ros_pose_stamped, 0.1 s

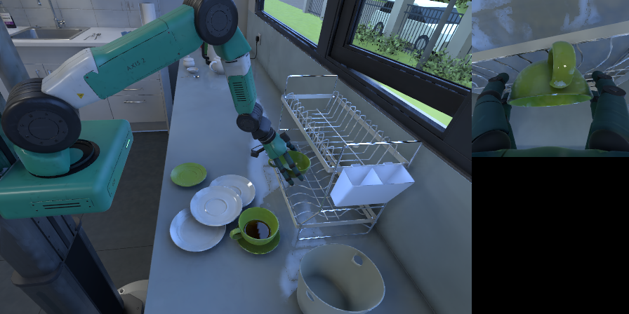R 677 162 98, 66 -8 -75, 18 98 4, 126, tips 19 -74 147, 18 74 147, -18 74 147, -18 -74 147. Camera 364 -480 648, 13 78 -61, 99 -14 4
pose: {position: {x: 0.6769, y: 0.1615, z: 0.0977}, orientation: {x: 0.090, y: 0.931, z: -0.011, w: 0.354}}
gripper: {position: 0.1261}
thumb: {thumb_x: 0.0189, thumb_y: -0.0737, thumb_z: 0.1467}
index: {index_x: 0.0184, index_y: 0.0741, index_z: 0.1467}
middle: {middle_x: -0.0184, middle_y: 0.0742, middle_z: 0.1466}
ring: {ring_x: -0.0184, ring_y: -0.0742, ring_z: 0.1465}

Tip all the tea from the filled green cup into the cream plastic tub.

pose: {position: {x: 0.6705, y: 0.1621, z: 0.1045}, orientation: {x: 0.090, y: 0.931, z: -0.011, w: 0.354}}
thumb: {thumb_x: 0.0189, thumb_y: -0.0741, thumb_z: 0.1464}
index: {index_x: 0.0184, index_y: 0.0740, index_z: 0.1471}
middle: {middle_x: -0.0184, middle_y: 0.0740, middle_z: 0.1467}
ring: {ring_x: -0.0184, ring_y: -0.0747, ring_z: 0.1462}
